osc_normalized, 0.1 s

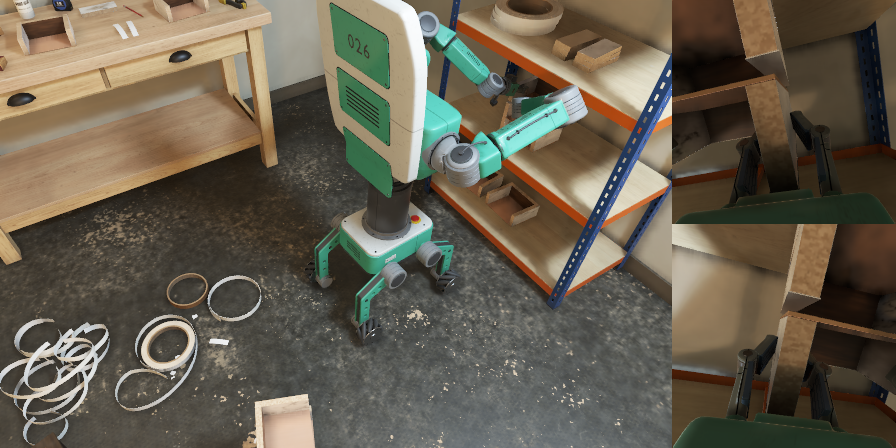R 724 -122 712, 94 -4 -34, 5 100 0, 19. L 732 46 719, 94 -4 -35, 5 100 0, 19. Base. Camera -943 -1033 1832, 39 57 -72, 82 -57 -1

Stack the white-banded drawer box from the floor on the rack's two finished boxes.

[0.000, 0.002, -0.013, 0.001, -0.010, 0.002, 1.00, -0.004, 0.004, -0.014, 0.000, 0.000, 0.000, 1.00, 0.000, 0.000, 0.000]
